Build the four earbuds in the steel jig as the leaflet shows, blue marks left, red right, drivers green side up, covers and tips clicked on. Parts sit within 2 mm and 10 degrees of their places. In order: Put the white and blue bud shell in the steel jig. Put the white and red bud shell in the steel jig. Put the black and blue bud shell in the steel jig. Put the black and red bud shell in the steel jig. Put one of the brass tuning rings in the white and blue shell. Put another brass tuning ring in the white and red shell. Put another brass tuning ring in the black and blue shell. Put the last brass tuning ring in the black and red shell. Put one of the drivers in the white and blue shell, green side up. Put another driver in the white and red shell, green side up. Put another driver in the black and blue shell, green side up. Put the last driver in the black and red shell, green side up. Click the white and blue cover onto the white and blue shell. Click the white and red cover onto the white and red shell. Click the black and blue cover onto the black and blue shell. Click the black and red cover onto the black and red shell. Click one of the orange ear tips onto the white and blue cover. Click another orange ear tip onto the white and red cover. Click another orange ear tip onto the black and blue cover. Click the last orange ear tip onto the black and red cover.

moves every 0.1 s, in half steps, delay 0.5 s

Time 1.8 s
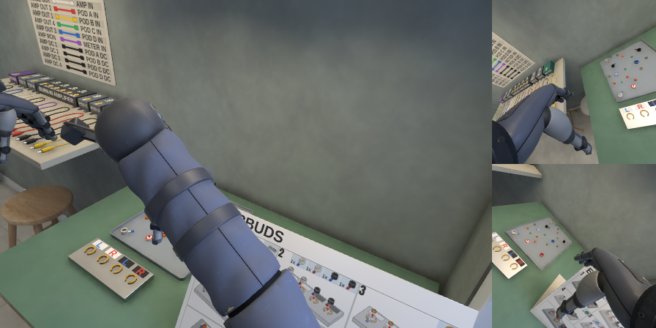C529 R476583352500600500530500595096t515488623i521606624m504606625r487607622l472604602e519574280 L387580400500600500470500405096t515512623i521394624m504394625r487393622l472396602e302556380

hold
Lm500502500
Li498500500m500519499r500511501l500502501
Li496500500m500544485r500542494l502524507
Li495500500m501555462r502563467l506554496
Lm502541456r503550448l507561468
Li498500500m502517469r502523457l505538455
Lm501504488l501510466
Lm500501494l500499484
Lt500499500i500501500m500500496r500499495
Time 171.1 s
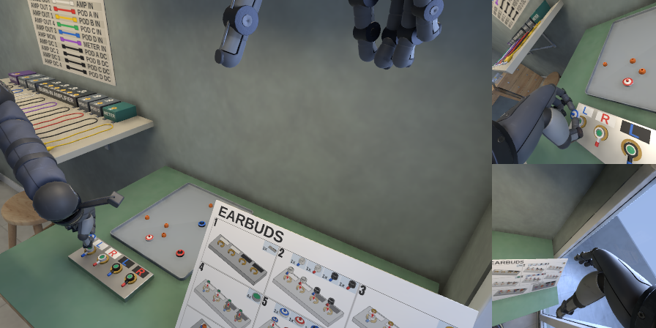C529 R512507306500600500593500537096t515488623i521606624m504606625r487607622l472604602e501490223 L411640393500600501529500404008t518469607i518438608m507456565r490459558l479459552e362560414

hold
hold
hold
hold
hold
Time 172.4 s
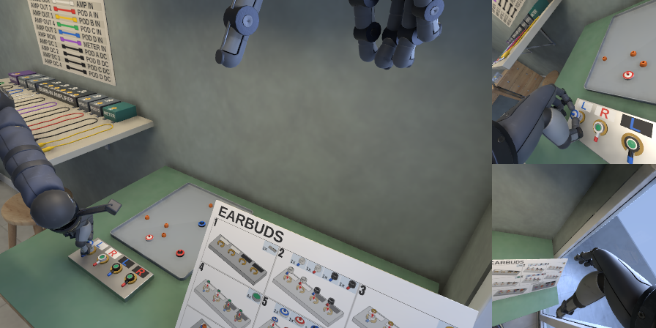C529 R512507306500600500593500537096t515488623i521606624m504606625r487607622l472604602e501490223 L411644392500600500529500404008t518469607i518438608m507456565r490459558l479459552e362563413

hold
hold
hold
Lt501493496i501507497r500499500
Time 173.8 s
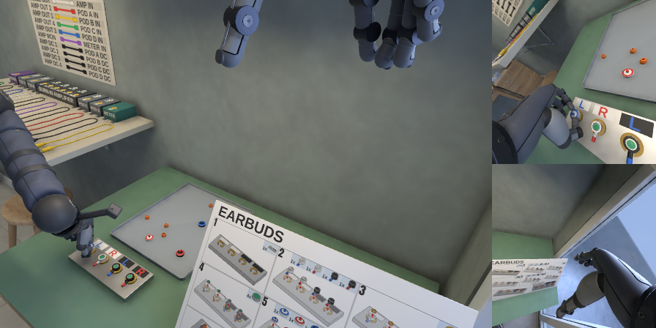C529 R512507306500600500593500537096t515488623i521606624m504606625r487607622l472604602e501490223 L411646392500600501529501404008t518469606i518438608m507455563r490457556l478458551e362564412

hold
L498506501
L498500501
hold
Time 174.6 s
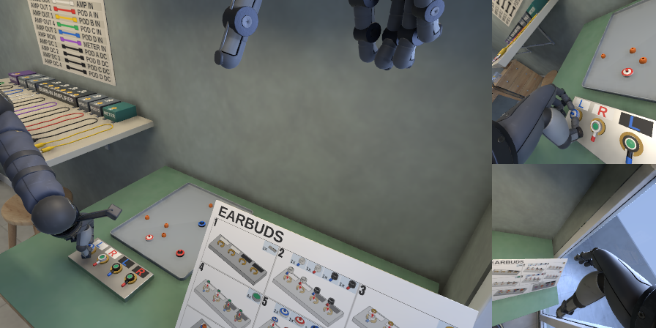C529 R512507305500600500593500537096t515488623i521606624m504606625r487607622l472604602e501490223 L411646392500600501529500404008t518469606i518437608m507455563r490457556l478458551e362564412

Lt500497499i500503499
L500500500t500501500i500499500
Lt500503500i500498500
Lt500504501i500496500
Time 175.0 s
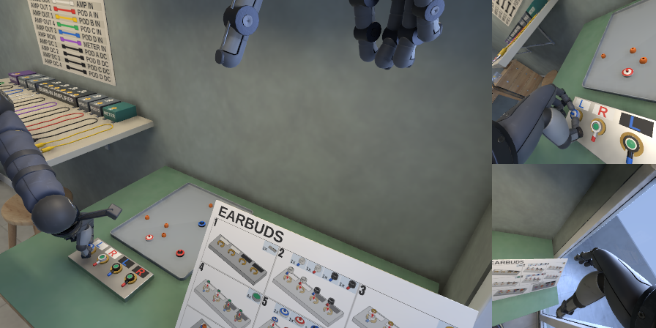C529 R512507306500600500593500537096t515488623i521606624m504606625r487607622l472604602e501490223 L411646392500600500529500404008t518469606i518438608m507455563r490457556l478458551e362564412

Lt500502500m500501502r500501502l500501501
Lm500502506l501502503
Lm500502507r500502506l500502506
L500498500m500501507r500501504l500500504
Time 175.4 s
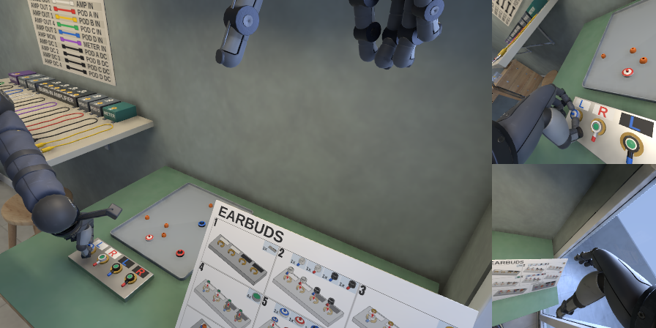C529 R512507306500600500593500537096t515488623i521606624m504606625r487607622l472604602e501490223 L411646392500600500529500404009t518470606i518437608m507455563r490457556l478458551e362564412

L500486500m500500505l500500503
L503472501m500499504r500500502l500500502
L517462508500502500500
L535458519500506500500r500500502l500500502
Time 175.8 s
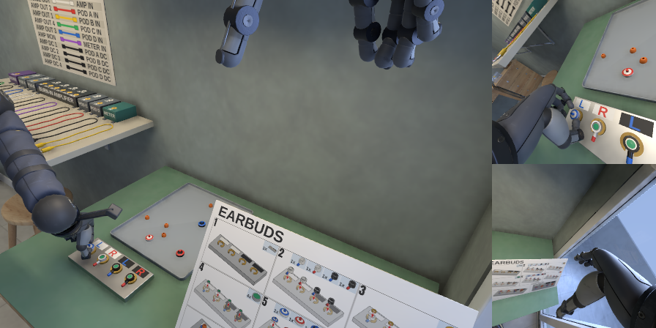C529 R512507306500600500593500537096t515488623i521606624m504606625r487607622l472604602e501490223 L411646392500600500529500404012t518472606i518434608m507457568r490459559l479460554e362564412

L561470534500510500500r500500502e524490514
L581486543500514500500r500500502l501500501e533504509
L591498547500514500500r500500502e537516503
L588502546500514500500l501501501
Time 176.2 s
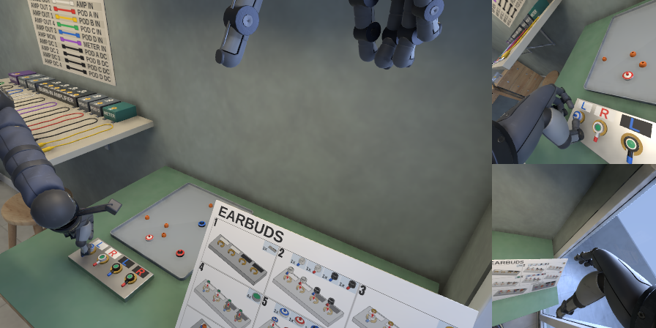C529 R512507306500600500593500537096t515488623i521606624m504606625r487607622l472604602e501490223 L412641393500600500529500404012t518472606i518434608m507456574r490459563l478460558e362562413

L577506540500512500500
L560508532499510498500
L538512522
L520516511502504499500
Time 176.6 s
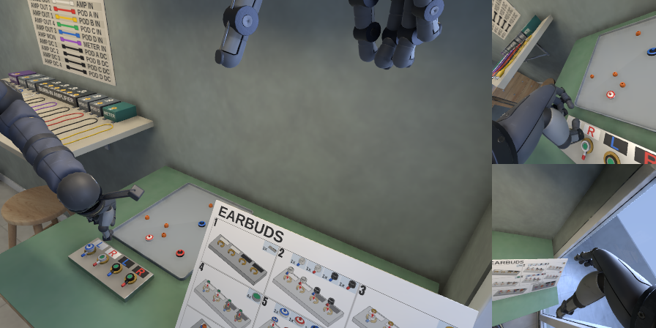C529 R512507306500600500593500537096t515488623i521606624m504606625r487607622l472604602e501490223 L428637401500600500520500402012t518472606i518434608m507456574r490459565l479460559e368562415

L508512503502502499500
L503506501
hold
hold
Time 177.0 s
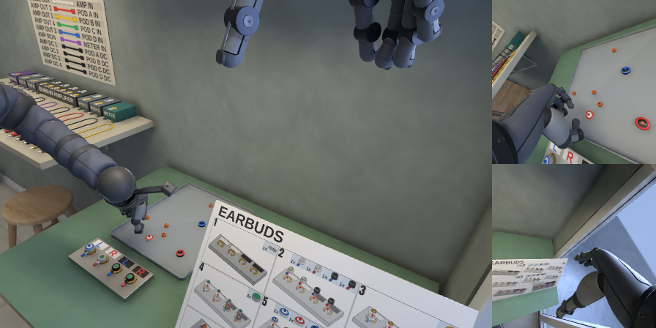C529 R512507306500600500593500537096t515488623i521606624m504606625r487607622l472604602e501490223 L441639408500600499513499401012t518472606i518434608m507456574r490459566l479461560e374566414

hold
hold
hold
L500508500
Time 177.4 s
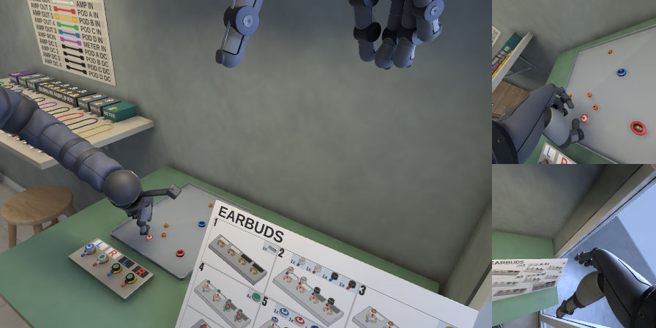C529 R512507306500600500593500537096t515488623i521606624m504606625r487607622l472604602e501490223 L442640409500600500512500401012t518472606i518434608m507456574r490459566l479461560e375567414

L500518500
L499528498
L499534498
L500534500
L500530500
L500522500
L499514498
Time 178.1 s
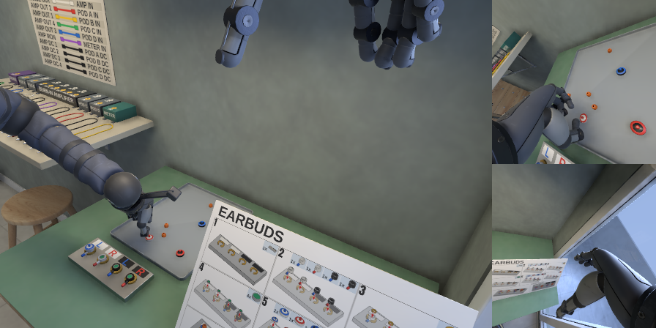C529 R512507306500600500593500537096t515488623i521606624m504606625r487607622l472604602e501490223 L442642409500600500512500401012t518472606i518434608m507456574r490459566l479461560e375568413

L499508498
L500504500
hold
hold
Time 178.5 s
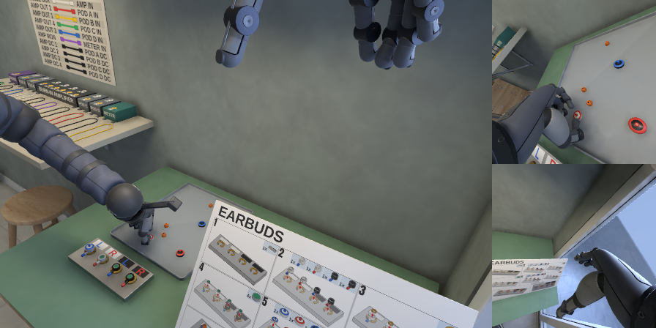C529 R512507306500600500593500537096t515488623i521606624m504606625r487607622l472604602e501490223 L442650409500600500512500401012t518472606i518434608m507456574r490459566l479461560e376572411

Lt500496500i500505499
Lt500495500
Li501505500
Lt499500500i500502500
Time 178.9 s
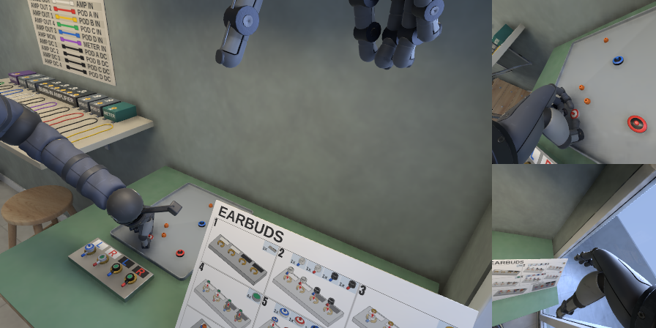C529 R512507306500600500593500537096t515488623i521606624m504606625r487607622l472604602e501490223 L442652409500600500512500401012t518472606i518434608m507456574r490459566l479461560e376573411

Lt500500499i500502499r500500499l500500499
Lt500498498i500504498m500500497r500500497l500500497
hold
Lt501496498i501504498m500500497r500500497l501500497
Li501505498m500500497r500500497l501499497
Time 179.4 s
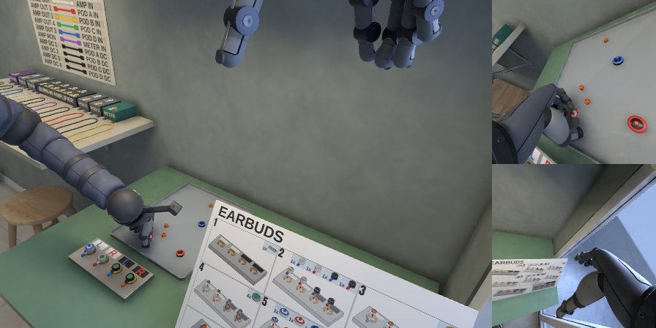C529 R512507306500600500593500537096t515488623i521606624m504606625r487607622l472604602e501490223 L442651409500600500512500401007t518469607i518437608m507456574r490459566l479461560e376573411

Lm500500497
Lm500500497r500500497l500500498
Lm500500497l500500498
hold
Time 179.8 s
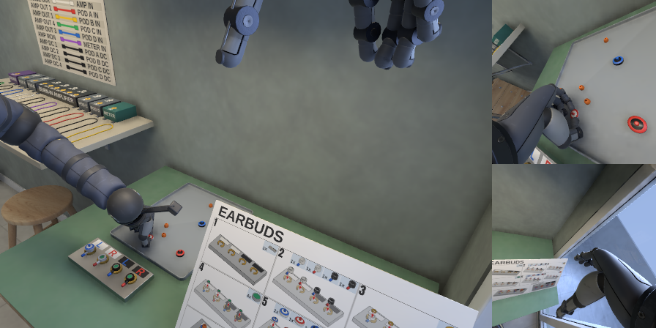C529 R512507306500600500593500537096t515488623i521606624m504606625r487607622l472604602e501490223 L442651409500600500512500401007t517469606i518438608m507456571r490460563l479461557e376573411

Lm500500497r499499498l500499499
hold
L500498500
L500486500
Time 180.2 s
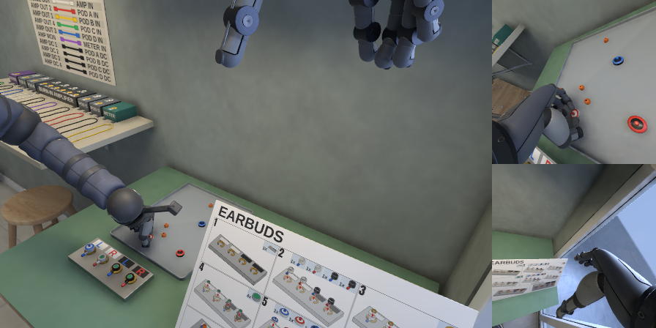C529 R512507306500600500593500537096t515488623i521606624m504606625r487607622l472604602e501490223 L442651409500600500512500401007t518469606i518438608m507456568r491460560l479460554e376573411

L499470498
L496450495e497472517
L488436488
L467442465
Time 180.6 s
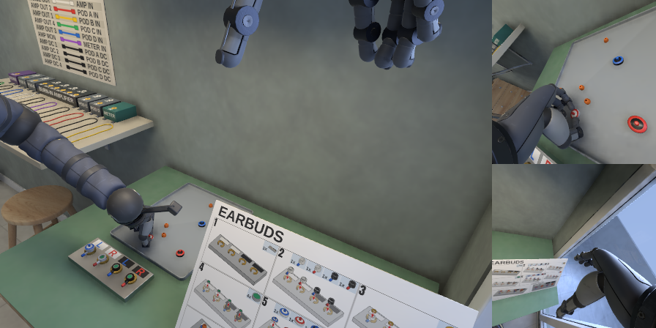C529 R512507306500600500593500537096t515488623i521606624m504606625r487607622l472604602e501490223 L442651409500600500512500401007t518469606i518438608m507456564r490459558l479459553e376572411

L444458439
L430480426
L429498424
L437512434
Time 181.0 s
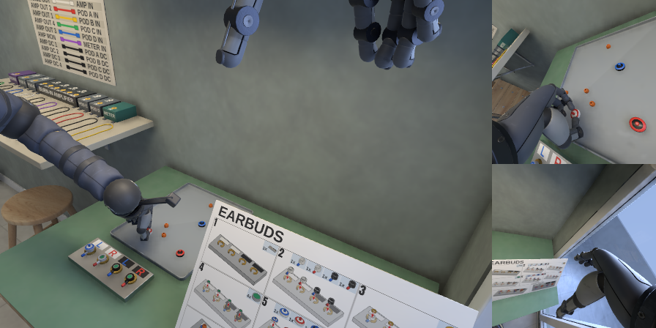C529 R512507306500600500593500537096t515488623i521606624m504606625r487607622l472604602e501490223 L442643408500600500512500401007t518469606i518438608m507456564r490459558l479459553e375569412

L452518447
L472524467
L487526486
L497518497e504504500
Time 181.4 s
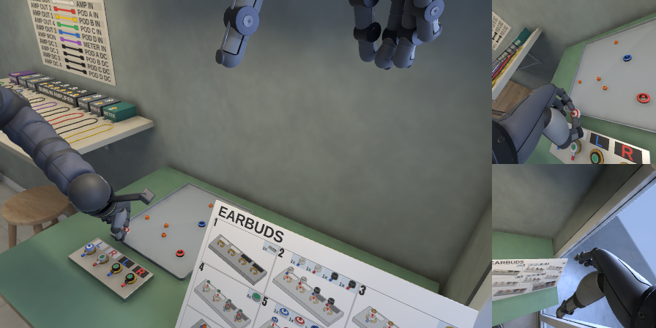C529 R512507306500600500593500537096t515488623i521606624m504606625r487607622l472604602e501490223 L428636393501600500512500401007t518469606i518438608m507456564r490459558l479459553e369566413

L500508500498500501500
hold
L500500500
hold
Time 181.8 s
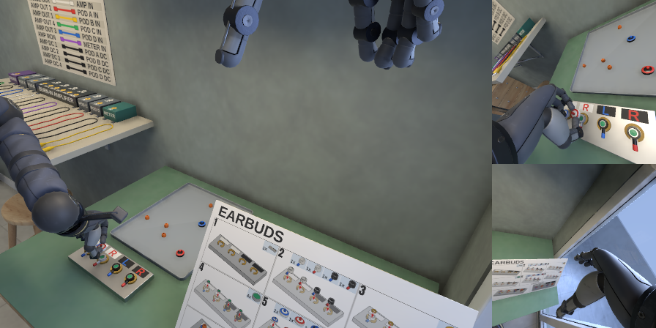C529 R512507306500600500593500537096t515488623i521606624m504606625r487607622l472604602e501490223 L421641385500600500512500401007t518469606i518438608m507456564r490459558l479459553e366570410

hold
hold
hold
hold
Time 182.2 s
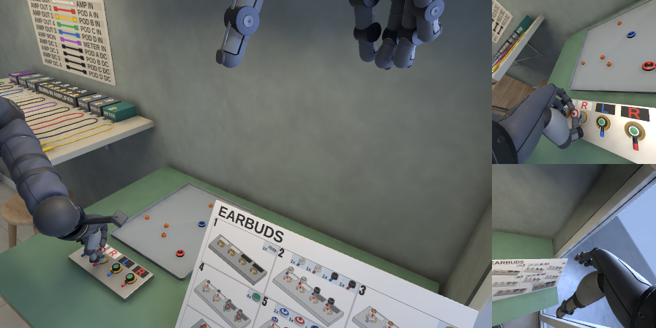C529 R512507306500600500593500537096t515488623i521606624m504606625r487607622l472604602e501490223 L421642385500600500512500401007t518469606i518438608m507456564r490459558l479459553e367570411

L499508498
L499514498
L499514498
L499510498
L500508500t500497499r500499499l500499499
L500506500
hold
L500502500
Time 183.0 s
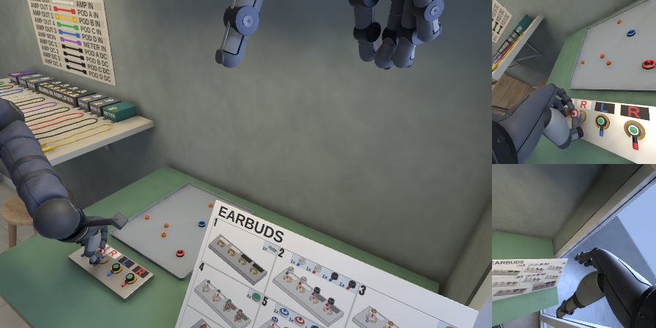C529 R512507306500600500593500537096t515488623i521606624m504606625r487607622l472604602e501490223 L421643385500600500512500401007t518469606i518438608m507456564r490459558l479459553e367570410

hold
hold
hold
Lt500493497i501507497m500500501
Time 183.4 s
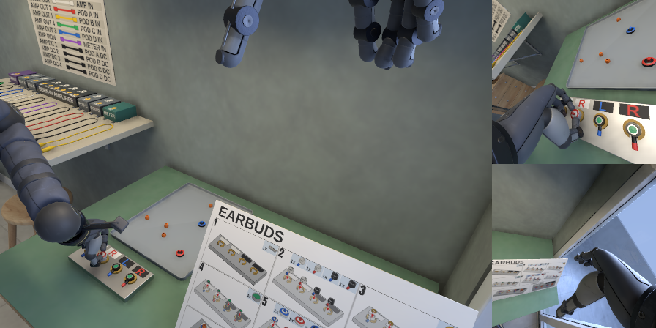C529 R512507306500600500593500537096t515488623i521606624m504606625r487607622l472604602e501490223 L421645385500600500512500401007t518469607i518438608m507456564r490458557l478459552e367571410

Lt500490495i502511495
L499502498t500489494i502511494m500499499r500499499
L499504498t501488494i503512494
L498506501l500500499
L498508501m500500499
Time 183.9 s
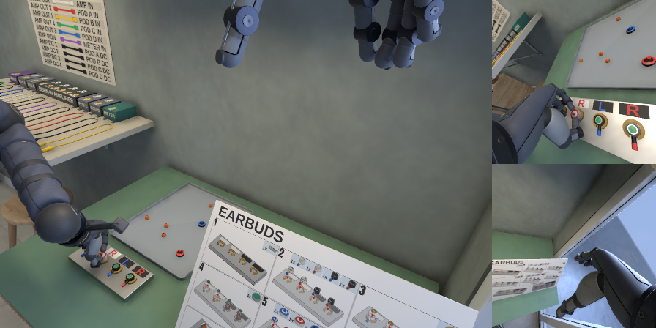C529 R512507306500600500593500537096t515488623i521606624m504606625r487607622l472604602e501490223 L421646385500600500512500401007t518469607i518438608m507456564r490458557l478458552e367571409

L500512500i500512493
L500516500
L500516500
L498516501
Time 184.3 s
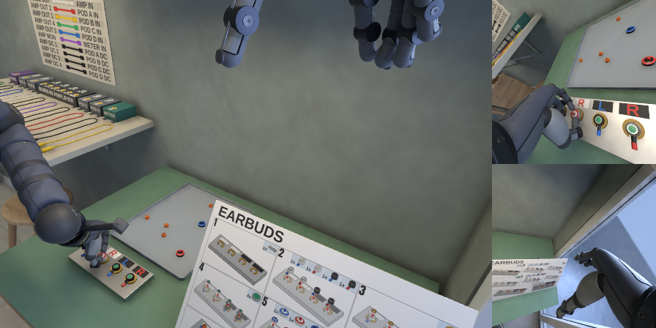C529 R512507306500600500593500537096t515488623i521606624m504606625r487607622l472604602e501490223 L421646385500600500512500401008t518469607i520438608m507455564r490457556l478458552e367571409

L498516501
L498514501
L498508501
L498502501
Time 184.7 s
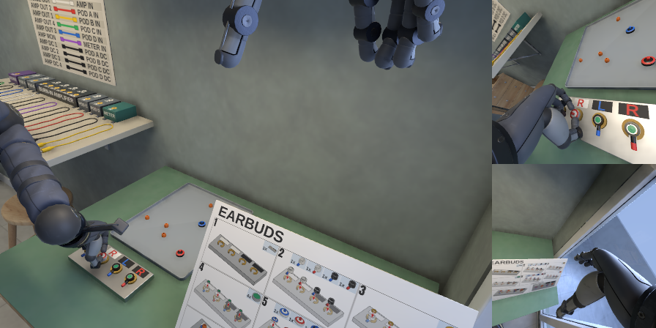C529 R512507305500600500593500537096t515488623i521606624m504606625r487607622l472604602e501490223 L421646385500600500512500401008t517469606i518438607m507455563r490457556l478458551e367572409

L498500501
hold
hold
Lt501491496i502509496
L500500500t500497499i500503499
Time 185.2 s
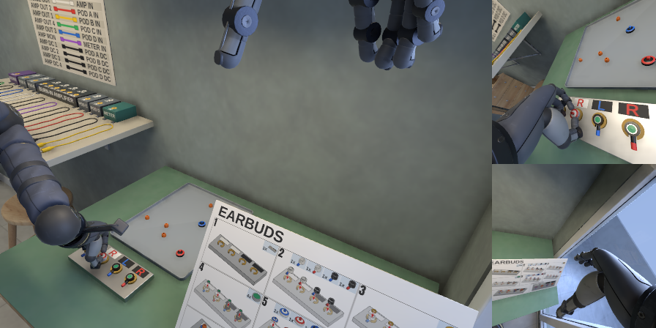C529 R512507305500600500593500537096t515488623i521606624m504606625r487607622l472604602e501490223 L421646385500600500512500401008t517469606i518437607m507455563r490457556l478458551e367572409

Lt500501500i500499500
Lt500503501i500498500
Lt500504501i500497500
Lt500502500i500497500m500500501r500500501l500500501
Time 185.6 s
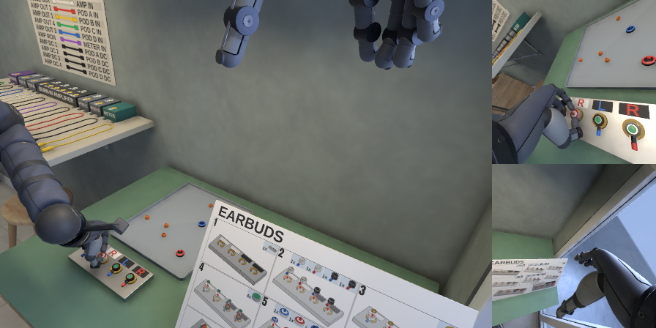C529 R512507306500600500593500537096t515488623i521606624m504606625r487607622l472604602e501490223 L421646385500600500512500401008t517469606i518438608m507455563r490457556l478458551e367572409

Lm500501505r500501502l501501504
Lm500500506r500502506l500501503
L500498500m500500506r500501504l501502505
L500486500m500500506l500500503
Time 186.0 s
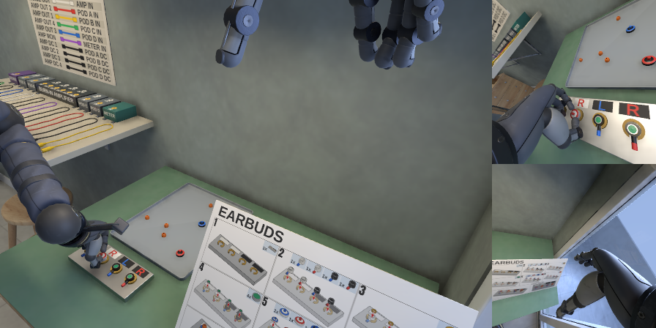C529 R512507306500600500593500537096t515488623i521606624m504606625r487607622l472604602e501490223 L421646385500600500512500401009t517470607i518437608m507455563r490457556l478458551e367572409

L501472502r500500502l500500503
L514462511500502500500m500501503l500500502
L533462525500504500500r500500502
L556474541500506500500r500500502
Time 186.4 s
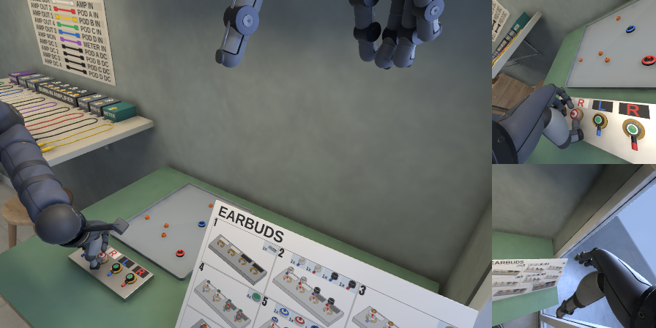C529 R512507306500600500593500537096t515488623i521606624m504606625r487607622l472604602e501490223 L421646385500600500512500401012t517472607i518434608m507456568r490459560l478459554e367572409

L573492555500510500500r500500502l501500501
L582504560500512500500e535496510
L582508560500512500500m499500501r500501501
L582508560502512499500r500501501l500501501
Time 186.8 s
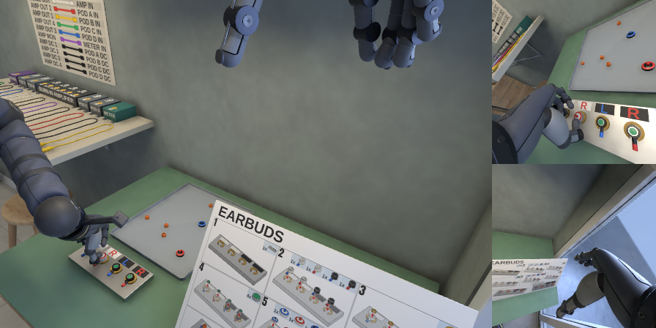C529 R512507306500600500593500537096t515488623i521606624m504606625r487607622l472604602e501490223 L422641386500600500512500401012t517472607i518434608m507456573r490459563l478460558e367569411

L580508561502512499500
L580508561499512498500
L582508560499512498500
L582508560502512499500e548506498
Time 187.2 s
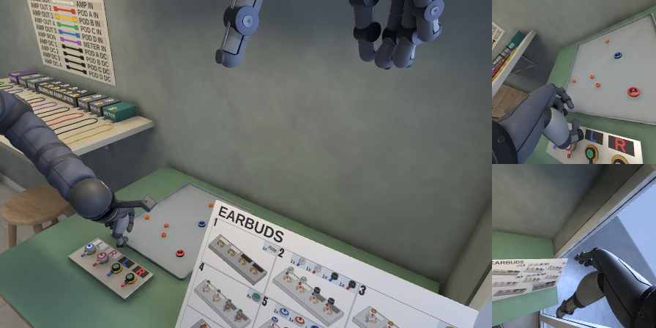C529 R512507306500600500593500537096t515488623i521606624m504606625r487607622l472604602e501490223 L438638398500600500504500400012t517472607i518434608m507457574r490459565l479460559e375568413

L579510559502512499500
L569510550
L553512540499506498500
L536514526
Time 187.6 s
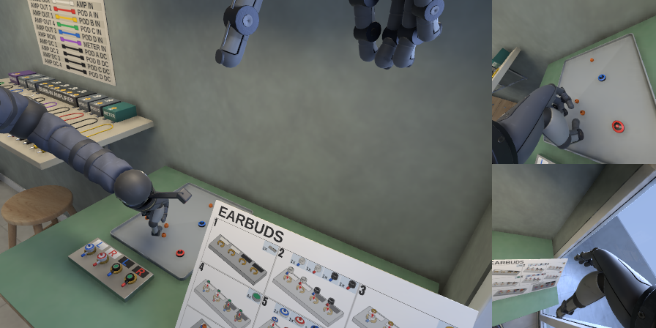C529 R512507306500600500593500537096t515488623i521606624m504606625r487607622l472604602e501490223 L453640410500600500496499400012t517472607i518434608m506457574r490460566l478461560e380570413

L520516515502502499500
L509512505502502499500
L501508502
hold
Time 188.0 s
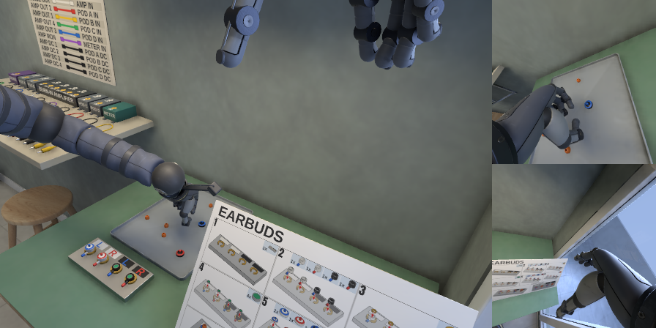C529 R513507306500600500593500537096t515488623i521606624m504606625r487607622l472604602e501490223 L470642422499600500489500401012t517472607i518434608m506457575r490460566l478461560e391571412

hold
hold
hold
hold
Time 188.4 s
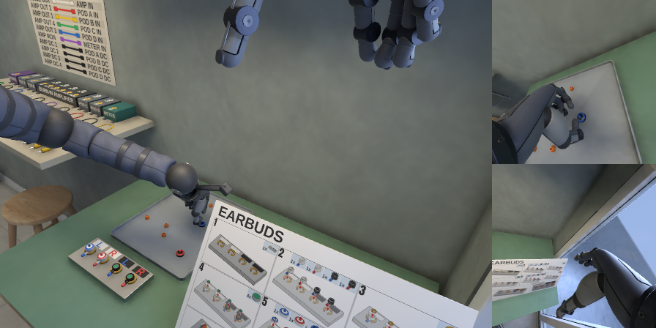C529 R512507306500600500593500537096t515488623i521606624m504606625r487607622l472604602e501490223 L476645426500600500486500401012t517472607i518434608m506457575r490460566l478461560e395573411

L499506498
L500514496
L500520496
L499522498
L500518500
L500514500
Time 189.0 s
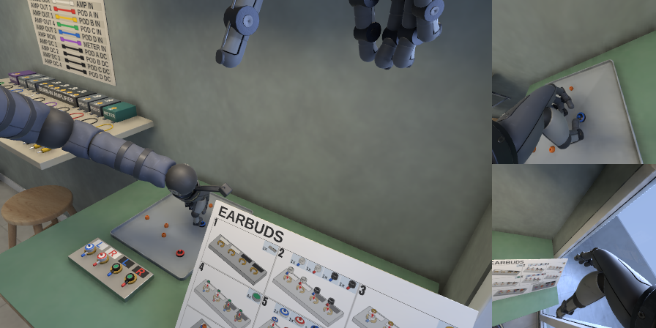C529 R512507306500600500593500537096t515488623i521606624m504606625r487607622l472604602e501490223 L475646426500600500486500401012t517472607i518434608m506457575r490460566l478461560e395573411

L500508500
hold
hold
Lt500496500i500504500
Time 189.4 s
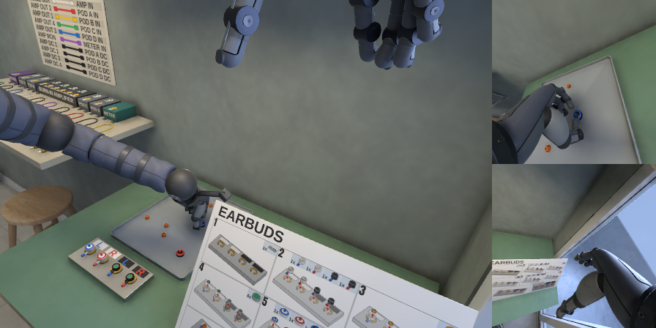C529 R512507306500600500593500537096t515488623i521606624m504606625r487607622l472604602e501490223 L475650426500600500486500401012t517472607i518434608m506457575r490460566l478461560e395575409

L500500500t500495500i500505500
Li500505500
Lt500499500i500505500
Lt500500499i500502499m500500499l500500499
Lt501498498i501504498m501500497r500500497l501500497
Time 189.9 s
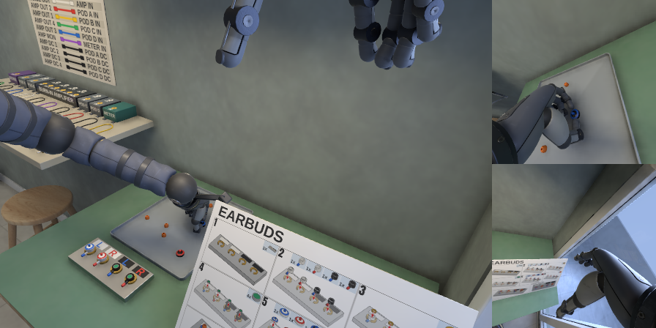C529 R512507306500600500593500537096t515488623i521606624m504606625r487607622l472604602e501490223 L475652426500600500486500401012t517472607i518434608m506457575r490460566l478461560e396576409

hold
Lt501495498i501504498m500500497r500500497l501499497
Lt500496498m500500497r500500497l501500497
Lm500500497l500500498
Lm500500497r500500497l500500498
